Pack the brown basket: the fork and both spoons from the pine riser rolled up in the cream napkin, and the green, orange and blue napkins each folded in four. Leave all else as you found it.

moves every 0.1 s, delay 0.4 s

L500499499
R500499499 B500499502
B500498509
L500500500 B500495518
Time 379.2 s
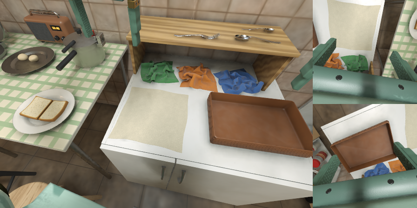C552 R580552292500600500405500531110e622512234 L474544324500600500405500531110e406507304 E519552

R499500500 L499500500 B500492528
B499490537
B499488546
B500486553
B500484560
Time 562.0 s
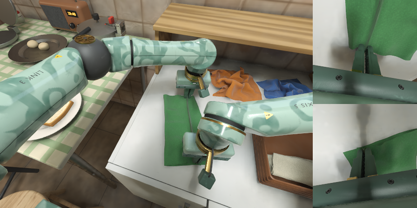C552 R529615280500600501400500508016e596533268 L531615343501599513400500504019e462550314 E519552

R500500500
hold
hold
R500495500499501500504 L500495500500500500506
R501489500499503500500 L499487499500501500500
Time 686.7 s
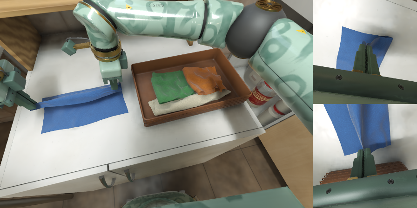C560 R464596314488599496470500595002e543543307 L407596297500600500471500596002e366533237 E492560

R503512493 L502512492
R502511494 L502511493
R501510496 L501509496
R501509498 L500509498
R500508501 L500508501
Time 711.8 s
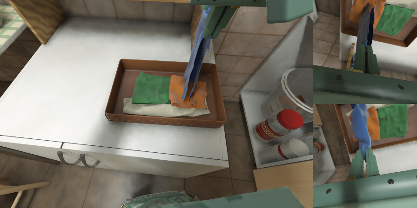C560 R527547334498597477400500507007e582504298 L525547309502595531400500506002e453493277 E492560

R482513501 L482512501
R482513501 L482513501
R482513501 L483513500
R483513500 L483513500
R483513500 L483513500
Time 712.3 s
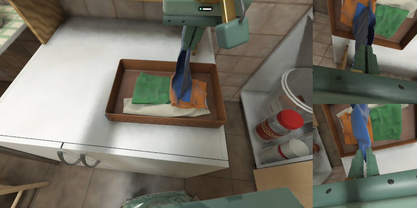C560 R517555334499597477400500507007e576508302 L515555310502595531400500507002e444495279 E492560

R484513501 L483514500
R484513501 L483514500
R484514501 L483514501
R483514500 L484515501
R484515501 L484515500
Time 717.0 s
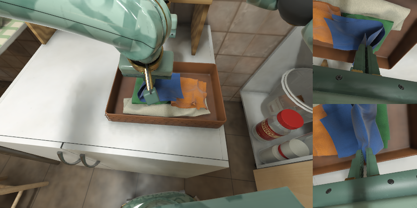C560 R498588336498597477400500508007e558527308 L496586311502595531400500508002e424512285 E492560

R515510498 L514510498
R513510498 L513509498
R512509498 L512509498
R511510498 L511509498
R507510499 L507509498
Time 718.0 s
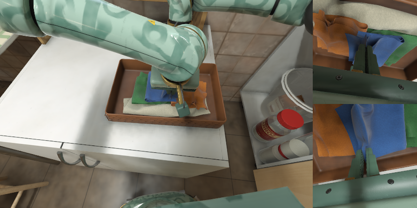C560 R513599335498597477400500508007e573533308 L511597310502595531400500508002e440520289 E492560

R497507500 L497506499
R498506500 L497506500
R498505500 L498506500
R498505500 L498506500
R497505500 L497506500
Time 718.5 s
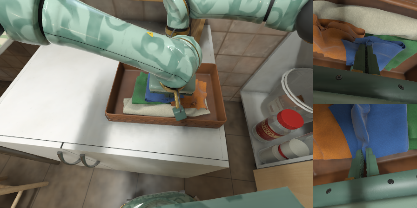C560 R512603335498597477400500508007e572536308 L510601310503595531400500508002e440523290 E492560

R497504499 L497505499
R498502499
hold
hold
R500501500 L500502500
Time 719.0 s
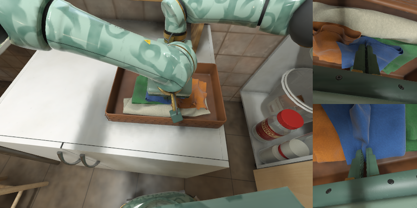C560 R510607335498597477400500508007e571538308 L508605310503595531400500508002e439525290 E492560

R500503500 L500504500
hold
hold
L500501499
hold
hold
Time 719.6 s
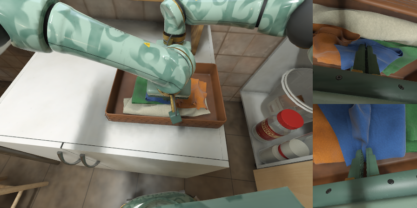C560 R510608335498597477400500508007e570538308 L508606310503595531400500508002e439526291 E492560

hold
R504501499500500500522 L503500499500500500525
R507502499e508505498 L507499499
R507501499 L508499499
R505500498 L506500499
L503500499
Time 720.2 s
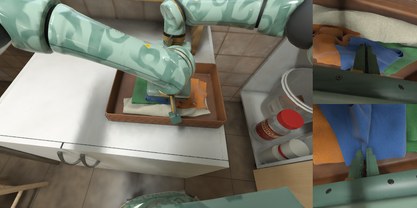C560 R510608335498597477400500508007e570539308 L508606310503595531400500508002e439527291 E492560

hold
R500499500
hold
hold
hold
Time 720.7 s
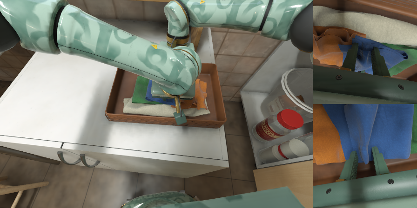C560 R513609335498597477400500508029e573540308 L511607310503595531400500508027e442527291 E492560

hold
hold
hold
hold
hold
hold
R500501499
R499503499
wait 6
R500500500
hold
hold
hold
hold
hold
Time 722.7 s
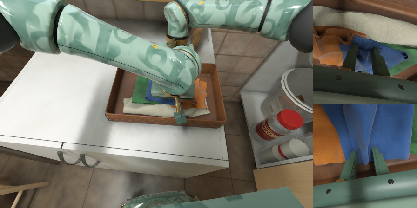C560 R512609335498597477400500508029e573540308 L511607310503595531400500508027e442527291 E492560

R500501499
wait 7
R503500499500500500515
R505500499
R505500499
R503500500
R502500500
hold
hold
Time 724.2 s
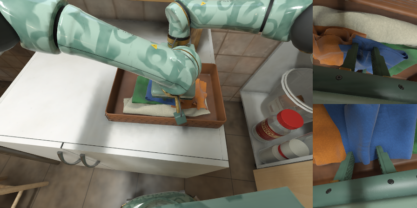C560 R514610335498597477400500508044e573540308 L511607310503595531400500508027e442527291 E492560

hold
R500494500 L500495499
R500489500 L500490498
R500484501 L500486497
R500483501 L500485496
R500482501 L499485496
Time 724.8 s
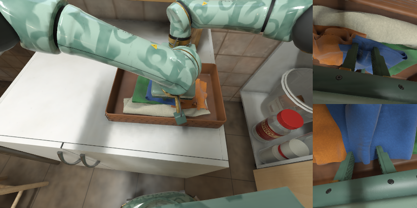C560 R514610335498597477400500508044e574540308 L511606310503595531400500508027e442527291 E492560

R500481500 L499483496
R501476499 L498478494
R502470499501500500500 L495472492
R503465498 L491467489499500501500
R504462497502500500500 L487465487498500501500
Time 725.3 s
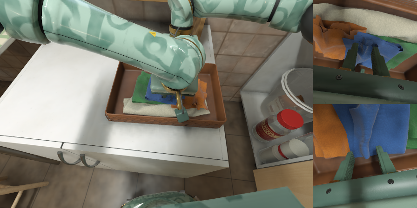C560 R514601336498597477400500508044e575536308 L511599309503595531400500508027e441522290 E492560

R505467496502500500500 L487469488498500500500
R504473496502500500500 L487474490498500500500
R503481497 L490481492
R502487498 L493488494
R502494498500500499500 L497494497499500500500
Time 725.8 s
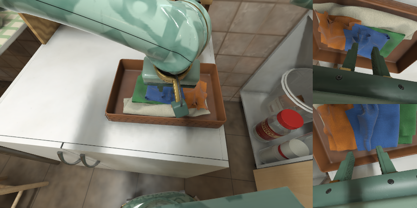C560 R516585335498598479400500508044e577527306 L506584304502595530400500508027e436511287 E492560

hold
hold
hold
R502496498501500500535 L495496496499500500540
R504491495502501500500 L490492493498500500540
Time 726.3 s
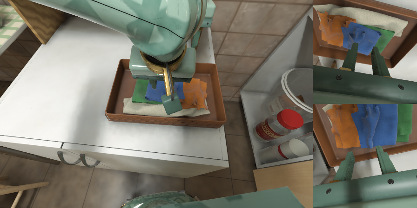C560 R517577334499598481400500508044e580521305 L503576301502596528400500508027e431504284 E492560

R507485491504501500500 L483486489498499500532
R510482488505501500500 L477482486497499500500
R513479483505501500500 L471479484496499500500e469489486
R514477478505501499500 L466478483495499501500e464491484
R516477475505500499500 L462480484494498501500
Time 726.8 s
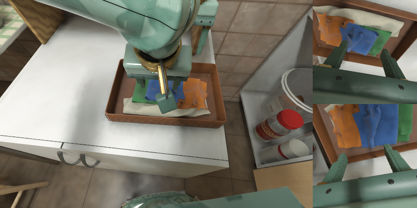C560 R518576333499598482400500508074e581520304 L501575300503596526400500508067e428503283 E492560

R516478472504500500500 L460481486495498501500
R516480468504500500500 L459483488495498501500
R515481465503500499500 L458485489495498501500
R514483462502500499500 L458487491495498501500
R513485460502500499500 L459489492496498501500
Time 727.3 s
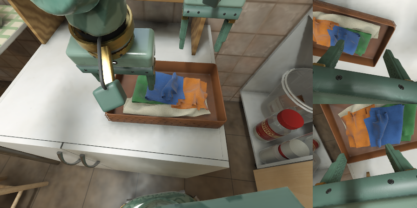C560 R526564322499600493400500510079e592514298 L483564291502598519400501505080e412498275 E492560

R512488463 L464492494497499501500
R510490468501500500500 L469494496497499501500
R507494477 L477496498
R505496485 L485498499
R502498492 L493499499
